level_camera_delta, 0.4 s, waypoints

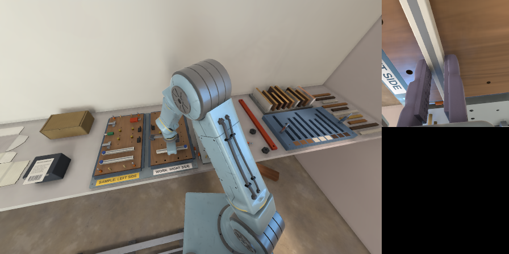R -101 612 380, -1 100 0, -19 0 98, 14. Base. Head 2 49. Camera 657, 0 76 65, 100 0 0

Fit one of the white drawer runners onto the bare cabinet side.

R500506500500500500486 E500500
